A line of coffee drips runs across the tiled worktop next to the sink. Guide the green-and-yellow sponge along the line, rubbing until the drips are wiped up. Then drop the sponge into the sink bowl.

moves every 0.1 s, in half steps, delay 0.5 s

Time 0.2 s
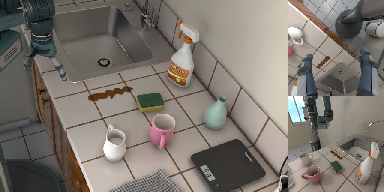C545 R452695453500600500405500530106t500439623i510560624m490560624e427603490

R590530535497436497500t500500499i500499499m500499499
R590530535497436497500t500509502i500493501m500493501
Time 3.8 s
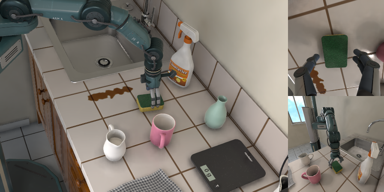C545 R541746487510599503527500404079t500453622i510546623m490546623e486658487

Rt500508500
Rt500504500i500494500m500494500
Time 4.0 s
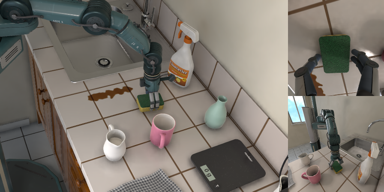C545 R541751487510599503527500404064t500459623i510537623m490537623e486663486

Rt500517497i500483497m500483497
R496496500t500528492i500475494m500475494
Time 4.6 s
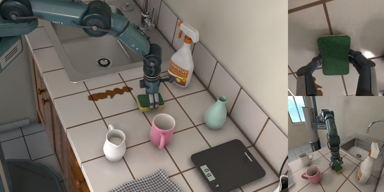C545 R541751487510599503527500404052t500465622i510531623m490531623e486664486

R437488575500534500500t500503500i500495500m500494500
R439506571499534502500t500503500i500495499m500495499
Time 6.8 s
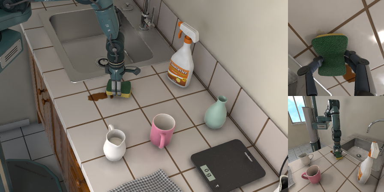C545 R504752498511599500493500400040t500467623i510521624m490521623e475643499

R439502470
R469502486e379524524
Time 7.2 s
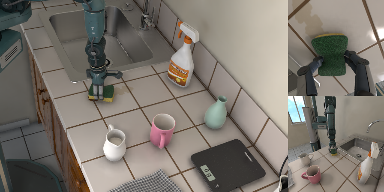C545 R488752490511599499493500400040t500467622i510521624m490521623e474639491

R568502534
R581502539
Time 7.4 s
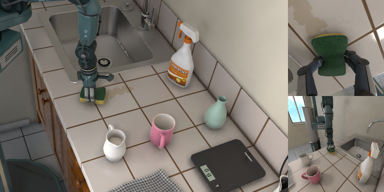C545 R482752487511599500493500400040t500467622i510521624m490521623e473639488

R586502542e485528548
R586502542e489534543
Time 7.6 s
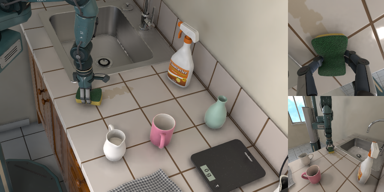C545 R482752487511599500493500400040t500467622i510521624m490521623e473639488

R582500547e506534536
R586502544
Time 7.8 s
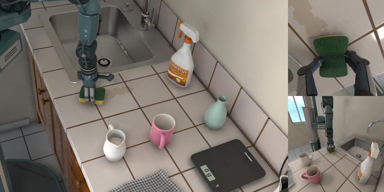C545 R488752490510599499493500400040t500467622i510522624m490522623e474639492

R588504543
R579502539
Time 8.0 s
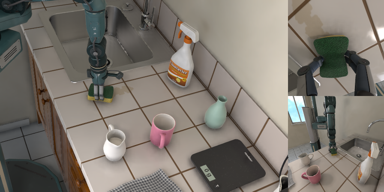C545 R497753494510600499493500400040t500468622i510522624m490522623e474642497

R561502530
R539502520
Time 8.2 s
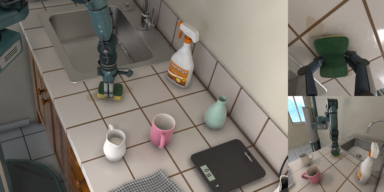C545 R506752499510600499493500400040t500468622i510522624m490522624e474645500

hold
hold
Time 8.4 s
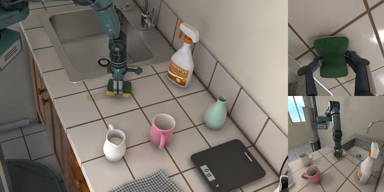C545 R515752503510600499493500400040t500468622i510522624m490522624e476649503

hold
R498480510
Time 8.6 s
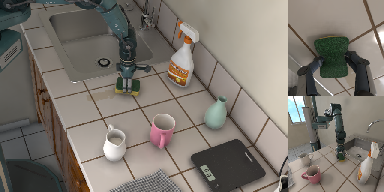C545 R522753507510600499493500400040t500468622i510522624m490522624e478653505

R490460522
R475446541
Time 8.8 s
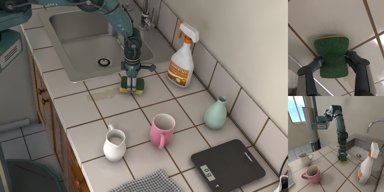C545 R524753508510600499493500400040t500468622i510522624m490522624e479654505

R460440559
R451448572
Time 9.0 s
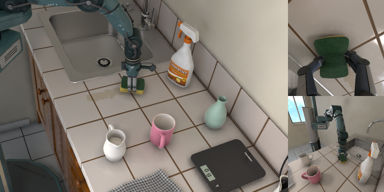C545 R523753508510599499493500400040t500468622i510522624m490522624e479654505

R447462577
R445476581
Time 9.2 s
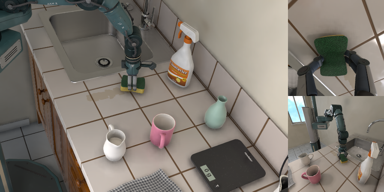C545 R523749510510599499494500400041t500467622i510522624m490522624e477651506

R446488583
R446500583
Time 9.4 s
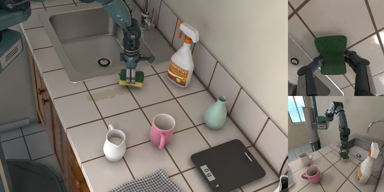C545 R521744514510599499494500400041t500467622i510522624m490522624e476648508

R446510583
R445522581
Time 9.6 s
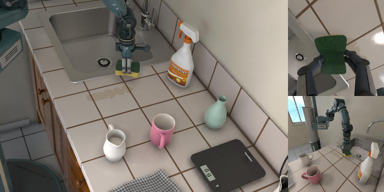C545 R515739522511599499493500400041t500467622i510522624m490522624e471642514

R449534578
R454548571
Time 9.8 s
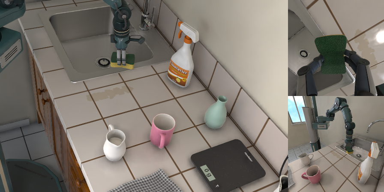C545 R508737533511599499493500400041t500467622i510522624m490522624e465638522

R457560564
R465574552
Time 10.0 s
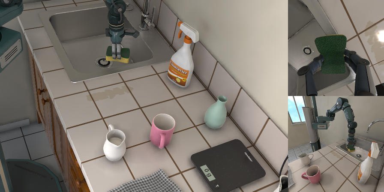C545 R503738542511599499493500400041t500467622i510522624m490522624e461639528

R473580540
R481570527
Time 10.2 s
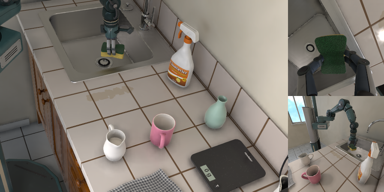C545 R497742551510599499493500400041t500467622i510522624m490522624e458642534

R490552513
R497528503
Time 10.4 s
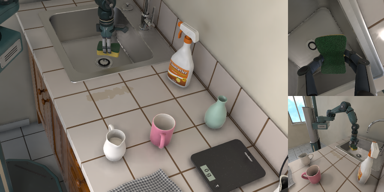C545 R493748558510599499493500400041t500467622i510522624m490522624e456647539

hold
hold
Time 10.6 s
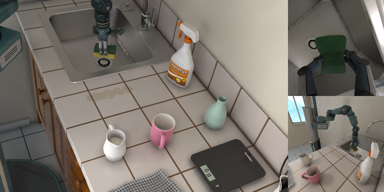C545 R490757563510599499493500400041t500467622i510522624m490522624e455655543

R499498497
hold
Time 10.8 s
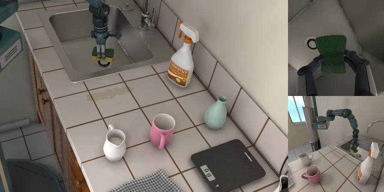C545 R489763565510599499493500400041t500467622i510522624m490522624e455661544

Rt500502500i500502500m500501500
Rt500494500i500513500m500513500
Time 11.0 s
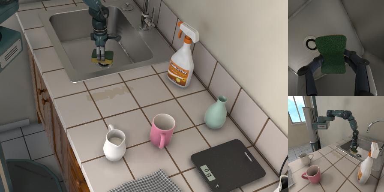C545 R489764565510599499494500400041t500467622i510522624m490522624e455662544

Rt500489500i500520500m500520500
Rt500489500i500519499m500519499
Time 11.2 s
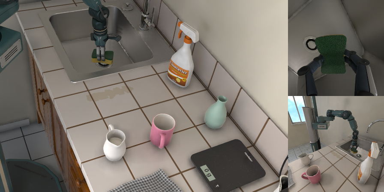C545 R489764565510599499493500400041t500467622i510522624m490522624e455662544

Rt500491499i500515498m500514498
Rt500496500i500506499m500506499
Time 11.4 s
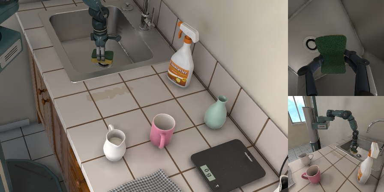C545 R489764565510599499493500400041t500467622i510522624m490523624e455662544

Rt500499500m500501500
R499496497t500498500i500502500m500502500
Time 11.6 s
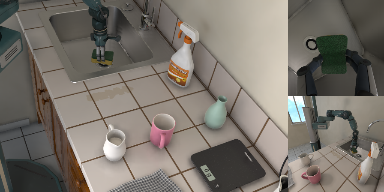C545 R489764565510599499493500400057t500462623i510532624m490533624e455662544

R499478497t500489500i500510500m500510500
R497456497t500484501i500515501m500515501
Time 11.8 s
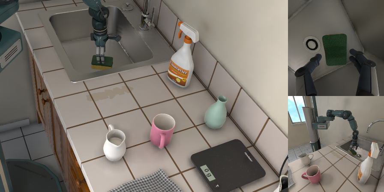C545 R489764565510599499493500400073t500456623i510542624m490543624e455662544

R494434493t500486500
R492418490i500510500m500510500
